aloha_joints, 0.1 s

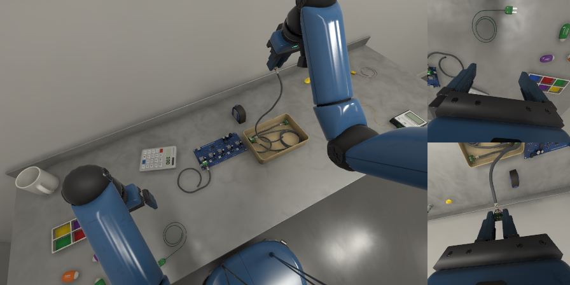R joints 8 31 101 0 -110 -4, 635 -297 1148, 36 -6 -93, 8 100 -3, 19. L joints 7 5 109 0 -114 -7, 450 262 983, 0 0 -100, 0 100 0, 94. Torso joints 802. Base. Camera 233 92 1532, 50 -20 -84, -44 -90 -5
[0.125, 0.088, 1.910, 0.001, -1.998, -0.124, 1.00, 0.144, 0.536, 1.759, -0.002, -1.921, -0.074, 0.21, 0.802, 0.000, 0.000, 0.000]

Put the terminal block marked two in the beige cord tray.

[0.125, 0.088, 1.911, 0.000, -1.998, -0.124, 1.00, 0.175, 0.526, 1.622, 0.003, -1.852, -0.084, 0.01, 0.802, 0.000, 0.000, 0.000]
